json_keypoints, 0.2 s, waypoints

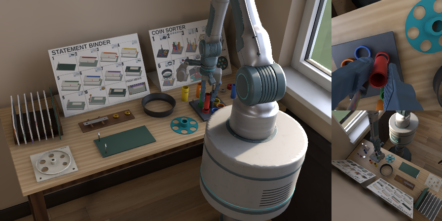R 438 -39 88, 0 0 -100, 48 87 0, 23. Base. Camera -826 689 1076, 74 -32 -59, -37 -93 3
{"arm": {"points": [437.8, -39.4, 208.4, 427.4, -58.1, 88.3, 448.3, -20.5, 88.4]}, "base": [0.0, 0.0, 0.000]}

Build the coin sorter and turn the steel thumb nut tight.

{"arm": {"points": [437.8, -39.1, 202.2, 429.4, -54.4, 82.2, 446.5, -23.5, 82.2]}, "base": [0.1, -0.1, 0.000]}
